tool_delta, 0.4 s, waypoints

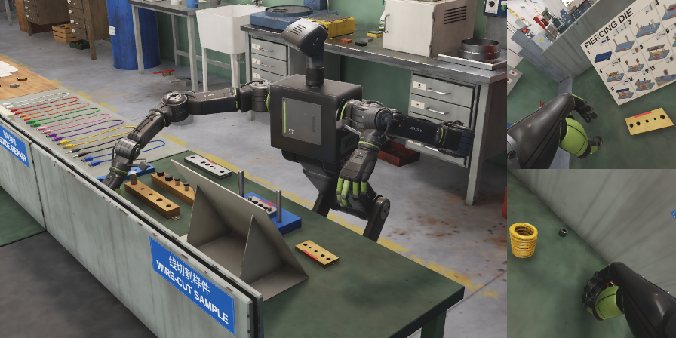R -486 917 1723, 1 100 -1, -67 0 -74, 8, tips 16 35 124, 24 59 126, 6 58 125, -10 40 59, -21 39 53. L 239 730 1431, 0 100 0, 63 0 78, 33, tips 15 -23 124, 23 -70 126, 6 -70 125, -10 -40 66, -21 -39 59. Base. Camera 939, -1 41 91, 100 3 0

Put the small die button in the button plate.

R524466469500500500492t500508497i499495498m500496498r500500500l500501499 L500500500500500500499t500500500i501500499m500500500r500500500l500500499 B500500500
